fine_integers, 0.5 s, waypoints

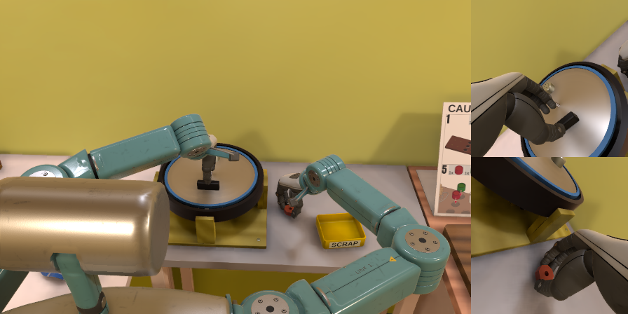R 570 -388 6, 0 0 -100, 94 35 0, 23, tips 15 27 124, 24 64 125, 7 65 125. L 575 -184 149, 5 -1 -100, -98 18 -5, 30, tips 15 -25 124, 21 -69 125, 4 -70 125. Base. Camera -269 -150 861, 78 -9 -62, -12 -99 -1
56986,-38847,557,17945,25725,-41,2253,1511,2680,12416,2430,6358,12492,651,6509,12526,57487,-18369,14895,-19940,23837,-647,2968,1537,-2459,12394,2098,-6905,12504,426,-6950,12480,0,0,0

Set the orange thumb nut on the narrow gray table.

56970,-38851,480,18053,25649,-44,2497,1511,2581,12415,2423,6536,12496,655,6679,12518,57396,-18427,12548,-19939,23847,-639,3018,1549,-2425,12401,2095,-6924,12508,427,-6969,12487,12,-6,0
